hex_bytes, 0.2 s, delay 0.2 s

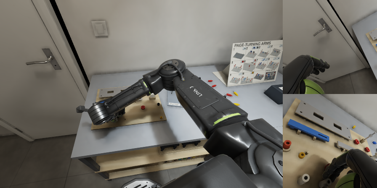R -140 536 339, 0 100 0, 21 0 98, 12, tips 15 32 124, 24 59 125, 6 60 125, -10 40 66, -22 39 59. L -389 200 141, 0 100 0, 39 0 -92, 96, tips 15 12 123, 21 -106 124, 4 -106 125, -13 -107 122, -28 -104 102. Base. Head -23 46. Camera 575, 0 72 70, 100 0 0

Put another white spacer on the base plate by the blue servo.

800800800800800800F9480D7E48027F67FC80C8007D9801800800800800800800800800800800800800000800800800800800800800800800800800800800800800800800800800800
